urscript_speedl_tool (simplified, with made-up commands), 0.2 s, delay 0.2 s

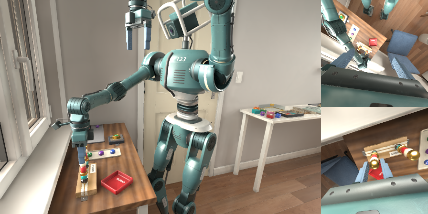R -291 380 604, -1 100 -2, -30 1 95, 33. L -91 -48 716, 0 100 0, 66 0 -75, 110. Base. Camera 1287, 1 26 97, 100 -4 0

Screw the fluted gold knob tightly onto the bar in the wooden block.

right: speedl(in_tool([0.000, 0.000, 0.000, 0.00, 0.00, 0.00]), a=5)
right: rq_move(254)
left: speedl(in_tool([0.000, 0.000, 0.000, 0.00, 0.00, 0.00]), a=5)
left: rq_move(0)
set_base([0.000, 0.000, 0.00])
